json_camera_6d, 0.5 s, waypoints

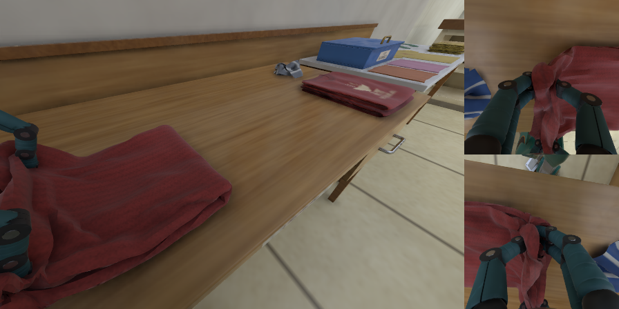R -215 116 130, 4 73 68, -68 52 -52, 0, tips 0 -22 143, 12 -4 144, -12 -6 143. L -334 18 233, 4 73 68, 81 -42 40, 4, tips 0 21 144, 12 -1 145, -12 0 145. Base. Head 0 42. Camera 1051, 0 -74 -67
{"right": {"position": [-0.215, 0.116, 0.130], "rotation": [0.733, 0.444, -0.516, -0.680, 0.517, -0.521], "gripper": 0.000, "thumb": [0.000, -0.022, 0.143], "index": [0.012, -0.004, 0.144], "middle": [-0.012, -0.006, 0.143]}, "left": {"position": [-0.334, 0.018, 0.233], "rotation": [-0.579, -0.540, 0.611, 0.814, -0.418, 0.403], "gripper": 0.004, "thumb": [0.000, 0.021, 0.144], "index": [0.012, -0.001, 0.145], "middle": [-0.012, 0.000, 0.145]}, "base": [0.000, 0.000, 0.000], "head": [-0.001, 0.733]}

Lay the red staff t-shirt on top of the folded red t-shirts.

{"right": {"position": [-0.212, 0.106, 0.124], "rotation": [0.733, 0.443, -0.517, -0.680, 0.517, -0.520], "gripper": 0.000, "thumb": [0.000, 0.000, 0.134], "index": [0.012, -0.019, 0.135], "middle": [-0.012, -0.019, 0.135]}, "left": {"position": [-0.330, 0.007, 0.228], "rotation": [-0.579, -0.539, 0.611, 0.814, -0.418, 0.403], "gripper": 0.000, "thumb": [0.000, -0.004, 0.133], "index": [0.012, 0.017, 0.135], "middle": [-0.012, 0.018, 0.135]}, "base": [0.000, 0.000, 0.000], "head": [-0.001, 0.733]}
